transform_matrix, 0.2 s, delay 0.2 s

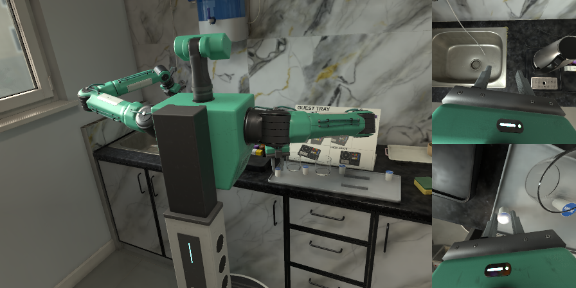R 440 -161 44, 1 0 -100, 41 -91 0, 29. L 581 432 345, 59 -1 -81, -22 -96 -15, 56. Base. Camera -943 -517 804, 83 40 -39, 40 -91 -10
right matrix: 0.913 0.409 0.005 0.440 0.409 -0.913 0.001 -0.161 0.005 0.002 -1.000 0.044; gripper: 0.029
left matrix: 0.779 -0.221 0.587 0.581 -0.267 -0.964 -0.009 0.432 0.567 -0.150 -0.810 0.345; gripper: 0.056
base: 0.000 0.000 0.000

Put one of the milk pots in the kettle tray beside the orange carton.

right matrix: 0.916 0.401 0.004 0.444 0.401 -0.916 0.000 -0.160 0.003 0.002 -1.000 0.063; gripper: 0.026
left matrix: 0.779 -0.221 0.587 0.581 -0.268 -0.963 -0.008 0.432 0.567 -0.151 -0.810 0.345
